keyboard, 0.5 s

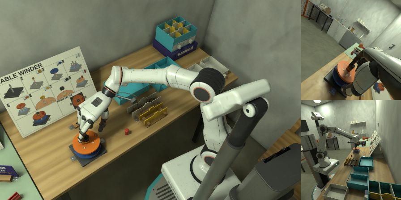R -189 1037 650, -20 95 -25, -61 -32 -72, 62, tips 21 11 177, 21 127 177, 8 62 105, -14 57 94, -30 56 84. Base. Camera 1913, 6 77 64, 100 -7 0

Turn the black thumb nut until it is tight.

> d15 w29 x3 index 0 -5 1
